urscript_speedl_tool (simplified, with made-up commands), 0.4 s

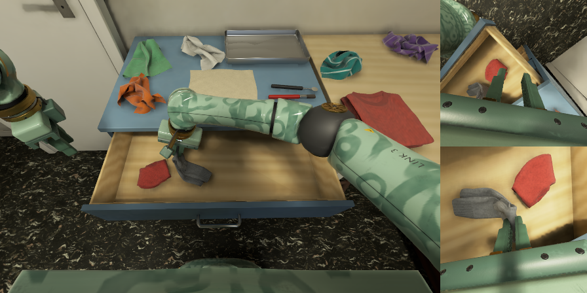R -136 518 302, -27 96 0, -96 -27 9, 7. L -362 379 241, 0 100 -1, -57 1 82, 29. Base. Head 0 58. Camera 1260, 0 85 53, 100 0 0

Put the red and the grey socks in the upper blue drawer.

right: speedl(in_tool([0.020, -0.070, -0.008, -0.33, 0.04, 0.21]), a=5)
right: rq_move(237)
left: speedl(in_tool([0.000, 0.000, 0.000, 0.00, 0.00, 0.00]), a=5)
left: rq_move(188)
set_base([0.000, 0.000, 0.000])
set_head([0.00, 0.00])
